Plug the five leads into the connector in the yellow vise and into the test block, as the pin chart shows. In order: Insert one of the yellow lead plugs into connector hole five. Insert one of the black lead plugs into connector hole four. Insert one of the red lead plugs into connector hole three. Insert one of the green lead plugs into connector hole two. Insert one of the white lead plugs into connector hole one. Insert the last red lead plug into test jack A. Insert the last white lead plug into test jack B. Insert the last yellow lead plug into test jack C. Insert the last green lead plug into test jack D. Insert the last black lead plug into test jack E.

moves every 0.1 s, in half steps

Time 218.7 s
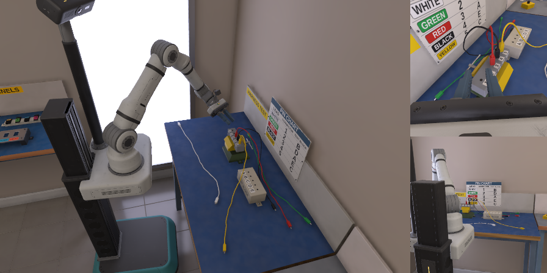C540 R542721542564550442432502427024e462622530

R523508521525518520500
R523508521525520520500
R525510520527518518500
R524510518527518518500
R524510518528518517500
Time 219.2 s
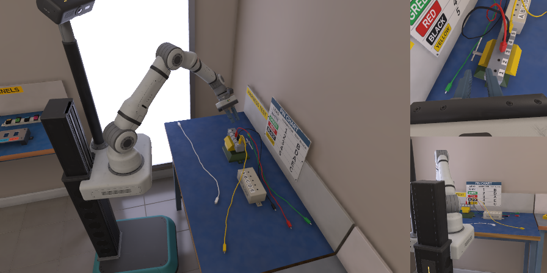C540 R548723547543573447420505441024e468625528

R525510520529518515500
R524512518529518515500
R524512518529518515500
R524512518530518513500
R525512517531518511500
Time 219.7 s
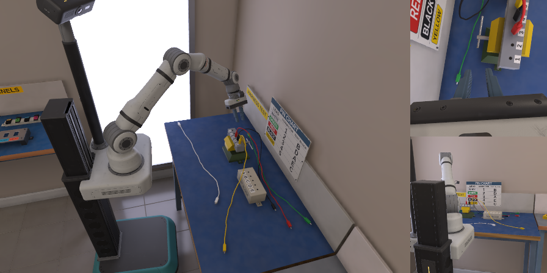C540 R554726552526589462411507455024e475629524

R525512517531518511500
R524514518533518510500
R523516516532518508500
R524516515530516506500
R525514517532516505500
